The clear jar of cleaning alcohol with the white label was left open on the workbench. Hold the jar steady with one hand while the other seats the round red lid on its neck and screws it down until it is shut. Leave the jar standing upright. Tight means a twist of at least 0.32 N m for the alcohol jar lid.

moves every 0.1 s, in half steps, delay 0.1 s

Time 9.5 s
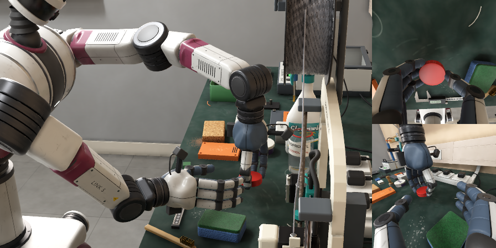C524 R516659525586514550550500414093t500443645i523555647m500555647r477555647e430590458 L533668546500600499471499404047t500529644i523474645m500465647r477474646e478606604

R546508580 L510420534500486502500
R550510582498500500500 L515426541500486502500
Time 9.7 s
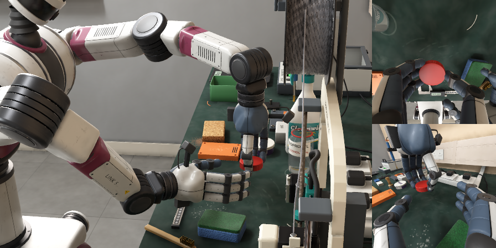C524 R522660535586513550550500414093t500443645i523555647m500555647r477555647e441590467 L534657550500600499477499403047t500529644i523474645m500465647r477474646e479598608

R552510585 L517432552500486500500e509464538
R552508581 L517438560502486500500e508468546
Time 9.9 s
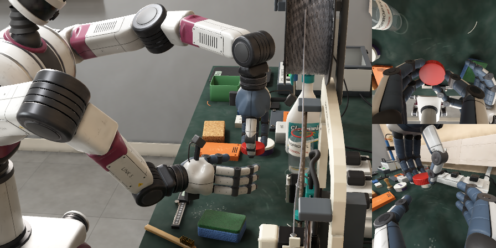C524 R526661542585514550551500414093t500443645i523555647m500555647r477555647e444591470 L535651554500600499480499402047t500529644i523474645m500465647r477474646e479596609

R553510579 L520448569500488500500
R554512573 L523458571500488500500
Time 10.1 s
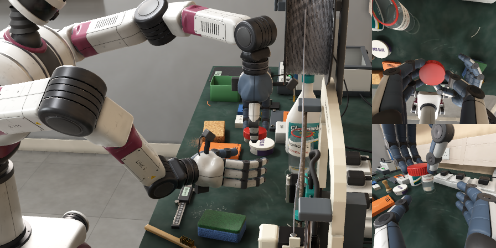C524 R532661550585514550551500414093t500443645i523555647m500555647r477555647e451592478 L537645561500600499485499401047t500529644i523474645m500465647r477474646e480592614

R551510564 L523468573500486502500
R545510553500500502500 L522478569502486502500
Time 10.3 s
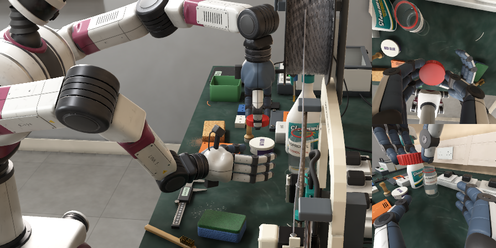C524 R538663558585514550551500414093t500443645i523555647m500555647r477555647e456594485 L540641568500600499490499401047t500529644i523474645m500465647r477474646e480589620

R537510539 L519486562502486500500
R531508528 L518490556500488500500
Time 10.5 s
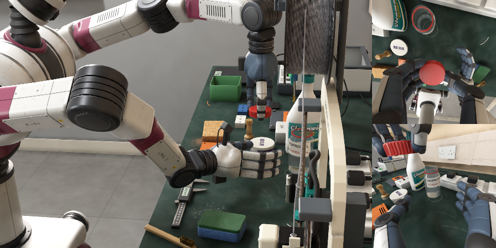C524 R542664563585514550551500414093t500443645i523555647m500555647r477555647e459596491 L542639575500600499495499400047t500529644i523474645m500465647r477474646e481587625

R521506518 L515494550500488500500e508500536
R514504511 L513498541502486500500
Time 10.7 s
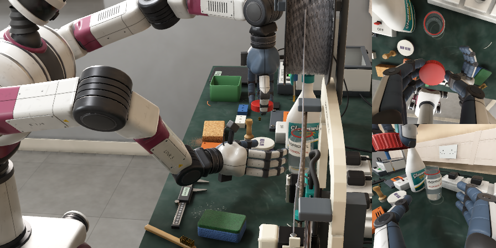C524 R545664566585515550551500414093t500443645i523555647m500555647r477555647e461598494 L544637581500600499499499400047t500529644i523474645m500465647r477474646e481586630

L510502532502488500500
L507500526500490500500
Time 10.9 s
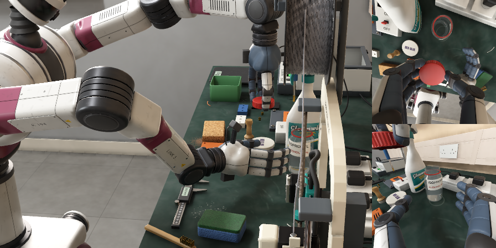C524 R546665567585515550551500414093t500443645i523555647m500555647r477555647e461599496 L545637585500600500505500400047t500529644i523474645m500465647r477474646e482586633

L505500517
L504500511500496500500
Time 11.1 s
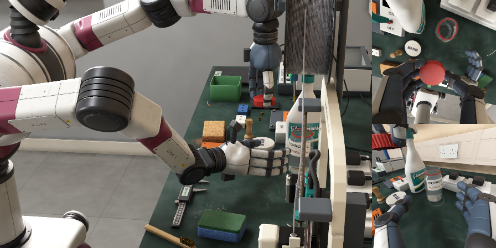C524 R546665567585514550551500414093t500443645i523555647m500555647r477555647e462599496 L546637588500600499508499400047t500529644i523474645m500465647r477474646e482586635

hold
hold
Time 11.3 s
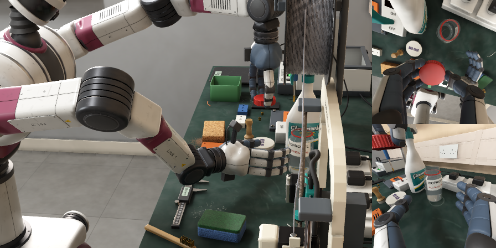C524 R546665567585515550551500414093t500443645i523555647m500555647r477555647e461599496 L546637589500600499509499400047t500529644i523474645m500465647r477474646e482586635

hold
R508502503t500507500i500496500m500496500r500496500
R515506509
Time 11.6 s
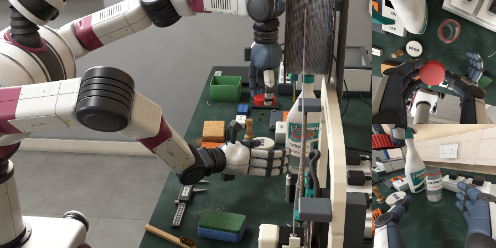C524 R546665567585515550551500414093t500443645i523555647m500555647r477555647e461599496 L546637589500600500509500400047t500529644i523474645m500465647r477474646e482586636

R527512517i500496500m500496500r500496500
R538514523t500502500i500496500m500496500r500496500
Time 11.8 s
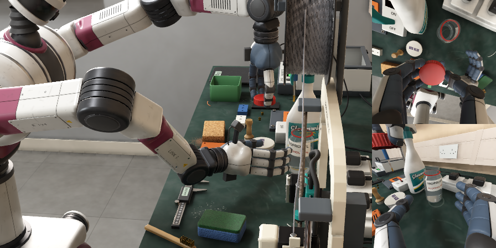C524 R548665568585514550551500414087t500448645i523552647m500552647r477552647e462600497 L546637589500600500509500400047t500529644i523474645m500465647r477474646e482586636

R548514529500500498500
R551516532t500499500i500501500m500501500r500501500
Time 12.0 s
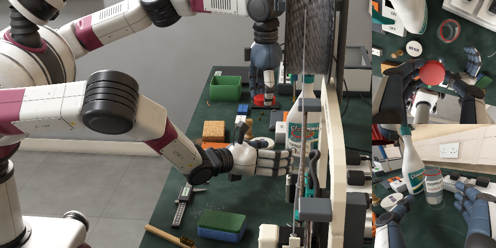C524 R552667570585514550551500414083t500449645i523550647m500550647r477550647e464602500 L546637589500600500509500400047t500529644i523474645m500465647r477474646e482586635

R551514530t500505500i500497500m500497500r500497500
R548510527t500501500i500499500m500499500r500499500
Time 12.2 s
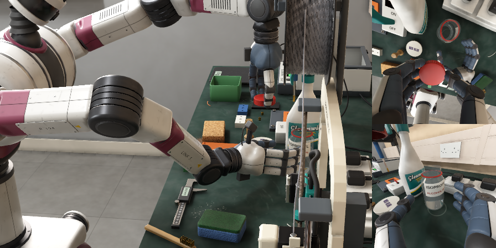C524 R557668573585514550551500414082t500449645i523549647m500549647r477549647e465606504 L546637589500600500509500400047t500529644i523474645m500465647r477474646e482586635

R538508523t500505500i500497500m500497500r500497500
R531506518t500512500i500493500m500493500r500493500
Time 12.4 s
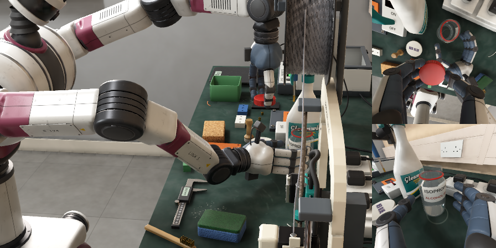C524 R564670577585514551551500414079t500451645i523548647m500548647r477548647e467611509 L546637589500600500509500400047t500529644i523474645m500465647r477474646e482586636

R520504512t500505500
R513502506t500508500i500489500m500489500r500489500
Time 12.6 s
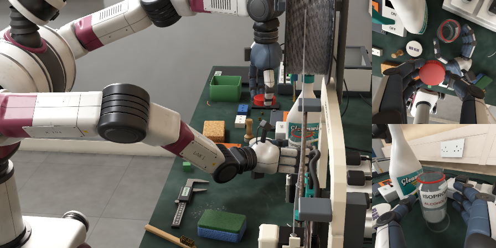C524 R566670578585514550551499414074t500454645i523546647m500546647r477546647e467613511 L546637589500600500509500400047t500529644i523474645m500465647r477474646e482586636

R506500503t500503500i500495500m500495500r500495500
Rt500499500i500495500m500495500r500495500
